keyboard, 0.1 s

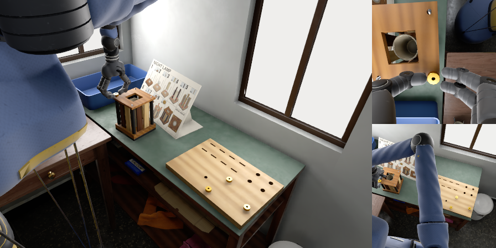R -310 645 1176, 0 100 0, -74 0 -67, 26, tips 0 -25 159, 15 23 160, -15 24 161. Camera 1611, 3 56 83, 100 -5 0

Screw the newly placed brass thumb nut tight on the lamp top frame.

> r1 q11
